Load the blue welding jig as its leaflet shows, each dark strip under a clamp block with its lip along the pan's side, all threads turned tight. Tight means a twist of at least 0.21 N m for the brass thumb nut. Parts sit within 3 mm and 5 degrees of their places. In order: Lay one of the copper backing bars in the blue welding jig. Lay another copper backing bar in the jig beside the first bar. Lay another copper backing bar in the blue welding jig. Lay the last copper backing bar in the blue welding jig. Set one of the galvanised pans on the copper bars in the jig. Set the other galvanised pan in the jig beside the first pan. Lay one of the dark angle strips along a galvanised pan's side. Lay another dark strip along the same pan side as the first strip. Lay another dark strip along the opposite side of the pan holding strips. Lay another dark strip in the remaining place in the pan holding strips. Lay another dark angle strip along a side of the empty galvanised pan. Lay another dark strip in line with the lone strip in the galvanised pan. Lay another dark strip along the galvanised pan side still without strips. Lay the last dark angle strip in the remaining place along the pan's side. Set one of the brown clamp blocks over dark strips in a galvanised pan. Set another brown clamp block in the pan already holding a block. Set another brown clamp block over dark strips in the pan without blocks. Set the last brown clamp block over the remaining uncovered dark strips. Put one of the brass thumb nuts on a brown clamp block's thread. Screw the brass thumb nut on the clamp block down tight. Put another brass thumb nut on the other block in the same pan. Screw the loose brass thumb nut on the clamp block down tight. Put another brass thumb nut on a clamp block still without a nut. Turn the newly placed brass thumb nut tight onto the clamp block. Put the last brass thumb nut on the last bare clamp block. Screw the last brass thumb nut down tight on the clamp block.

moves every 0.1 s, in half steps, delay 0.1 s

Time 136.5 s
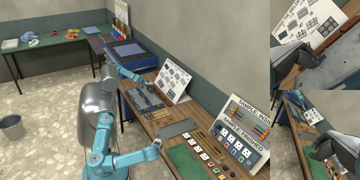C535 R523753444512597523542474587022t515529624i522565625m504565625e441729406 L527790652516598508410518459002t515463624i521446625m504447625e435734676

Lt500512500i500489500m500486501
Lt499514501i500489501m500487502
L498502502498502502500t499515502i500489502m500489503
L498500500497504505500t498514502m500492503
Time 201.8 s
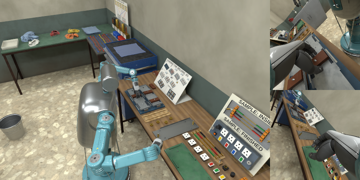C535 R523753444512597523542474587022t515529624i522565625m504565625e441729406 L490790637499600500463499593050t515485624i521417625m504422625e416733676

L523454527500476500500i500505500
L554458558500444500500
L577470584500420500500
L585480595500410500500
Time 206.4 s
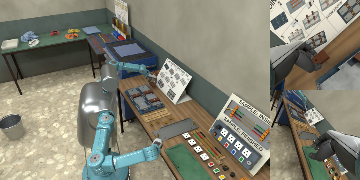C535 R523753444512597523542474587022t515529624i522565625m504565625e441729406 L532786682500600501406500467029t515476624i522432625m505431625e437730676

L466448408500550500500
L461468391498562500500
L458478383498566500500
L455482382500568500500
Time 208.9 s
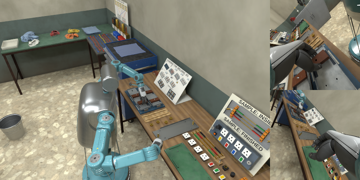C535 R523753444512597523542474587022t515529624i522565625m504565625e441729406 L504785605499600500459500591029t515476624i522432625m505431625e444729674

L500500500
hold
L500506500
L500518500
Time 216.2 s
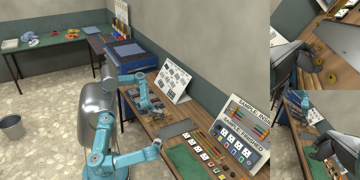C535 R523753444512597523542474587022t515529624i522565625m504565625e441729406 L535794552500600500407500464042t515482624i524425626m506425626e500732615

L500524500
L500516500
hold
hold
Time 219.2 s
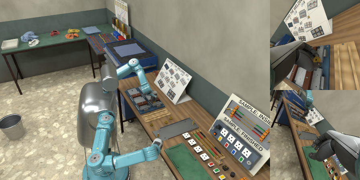C535 R523753444512597523542474587022t515529624i522565625m504565625e441729406 L527776600501600500461500408018t515470624i524438625m506436625e485707641

L481500627500440502500e456504560
L479506625502440502500
L481510625502440500500
L480512621502442500500
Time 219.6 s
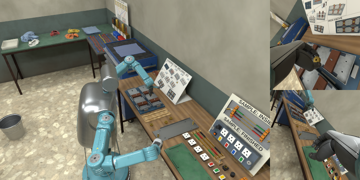C535 R523753444512597523542474587022t515529624i522565625m504565625e441729406 L523776626500600500504500400018t515470624i524438625m506436625e476710654

L481514617502444502500e462518541
L485518590500456500500e472514527
L493526552500474500500
L496524523502488500500
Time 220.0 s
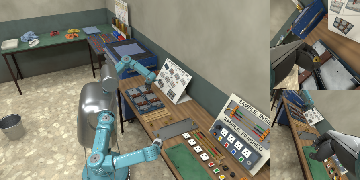C535 R523753445512597523542474587022t515529624i522565625m504565625e441729406 L519779648500600499539499408018t515470624i524438625m506436625e469713660

L499514508
hold
hold
L504506497502500502500
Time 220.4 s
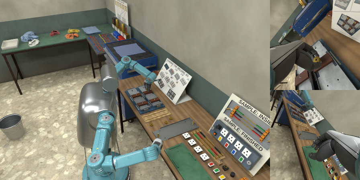C535 R523753444512597523542474587022t515529624i522565625m504565625e441729406 L519782649500600500542500409018t515470624i524438625m506436625e470714660

L506514497504500501500
L504516499
L502512500502500500500
L500506500
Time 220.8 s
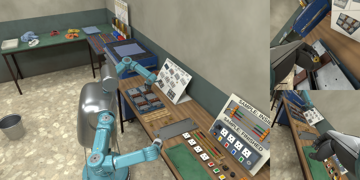C535 R523753444512597523542474587022t515529624i522565625m504565625e441729406 L519785649499600502542502409018t515470624i524438625m506436625e471715659

hold
hold
L500502500500548500500t502470488i497517494m500516493
L500502500500596500500m500517493e446494538
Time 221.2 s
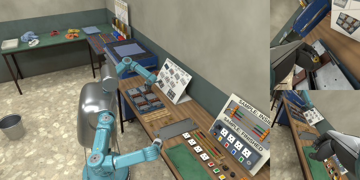C535 R523753444512597523542474587022t515529624i522565625m504565625e441729406 L519785649500600503539503408018t515470624i524438625m506436625e470715660

L498502498500618500500t503469487
L497502496500618500500e400530558
L498502498498618500500
L498502498498618500500m498517492
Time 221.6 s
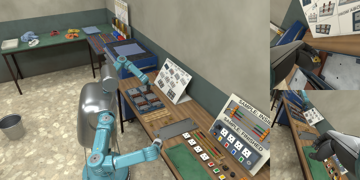C535 R523753445512597523542474587022t515529624i522565625m504565625e441729406 L519785649501600502459502409017t515470624i525438625m507436625e450720672

L498502498500614498500
L496502501500610498500
L496500501500600498500
L498502500500590500500
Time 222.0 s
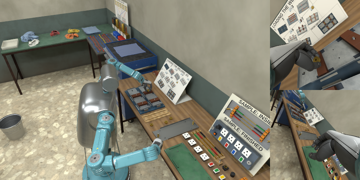C535 R523753444512597523542474587022t515529624i522565625m504565625e441729406 L519785649502600501405502468017t515469624i525438625m505436625e429728677

L498502500498586500500
L498502502498584500500
L498502502498580500500
L498502502500580500500
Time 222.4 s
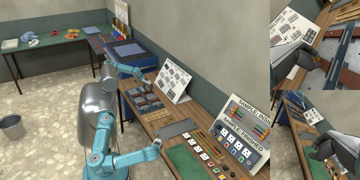C535 R523753444512597523542474587022t515529624i522565625m504565625e441729406 L519785649502600499404502529017t515469624i525439625m505436625e427730677

L500500502500586500500
L500500502500590500500
L500502502500596500500
L500502502500608500500
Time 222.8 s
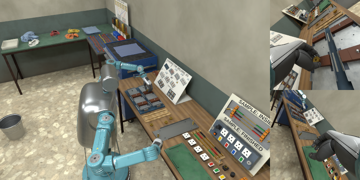C535 R523753444512597523542474587022t515529624i522565625m504565625e441729406 L519785649501600498439502579017t515469624i525438625m505436625e438727676

L502502502500616500500
L502502502500618500500
L502502500502618500500i496517493m500518492
L502502500502618500500e604494442
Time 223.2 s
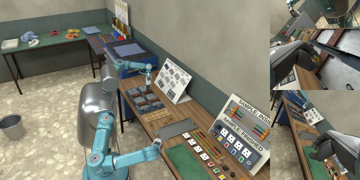C535 R523753444512597523542474587022t515529624i522565625m504565625e441729406 L519785650499600497517503598017t515469624i525439625m505436625e461727668

L502502500502618500500
L502502500502618500500e572492445
L502502500502612500500
L502502500504598499500e531486470
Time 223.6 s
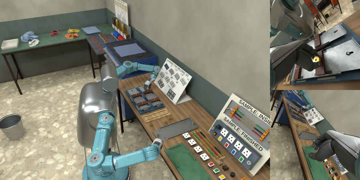C535 R523753444512597523542474587022t515529624i522565625m504565625e441729406 L519785650498600498585503552017t516470624i524439625m505437625e476726657

L502502500504570499500
L502502500502534500500
hold
hold
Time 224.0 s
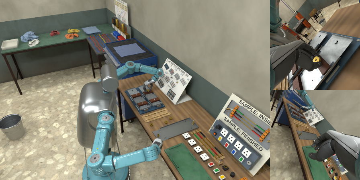C535 R523753444512597523542474587022t515529624i522565625m504565625e441729406 L519785650497600500599503514017t517470624i524438625m505437625e478724655

L500500500502496500500t500476491i498513495m500512494
L500498500502488500500t500492498i499504499m500504499
L500498500500476500500t500501500i500499500m500499500
L500498500500458500500i500499500m500499500
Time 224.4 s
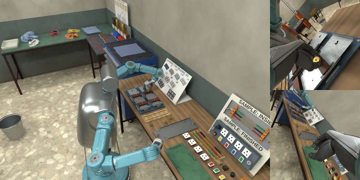C535 R523753444512597523542474587022t515529624i522565625m504565625e441729406 L519785650497600500598503520019t516471624i524438625m506436625e478725655

L500500500500426500500t500501500i500498500m500499500e481504518
L500500500502398498500t501501500i500498500m500499500
L500498502502384498500t501505500i499495500m500495500
L500498502500380500500t500505500i499495500e422504556
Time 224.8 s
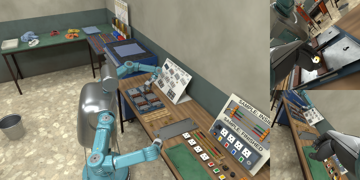C535 R523753444512597523542474587022t515529624i522565625m504565625e441729406 L519785649499600500571501571024t516474624i524434626m506434626e470726662

L500498502498378500500t499503500i500496500m501497500
L498498500498378498500t499500500i500499500e390500557
L498498500500380498500t499499500
L498498498500382498500
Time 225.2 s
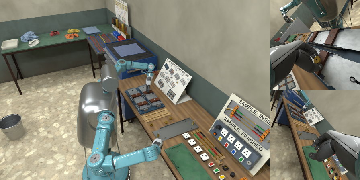C535 R523753444512597523542474587022t515529624i522565625m504565625e441729406 L519785650499600499490501600032t516477624i524430626m506430626e449726673

L498498498500390498500e397506526
L498498498500398498500
L500498498500406498500
L500498498500412498500
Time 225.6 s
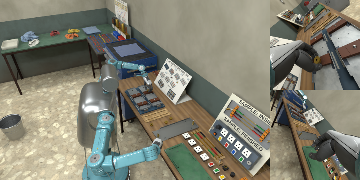C535 R523753444512597523542474587022t515529624i522565625m504565625e441729406 L519785650500600499423500564031t516476624i523430626m507430626e431729676

L500498498500416498500
L500500498500416500500
L500500500500416500500
L502498500500414500500
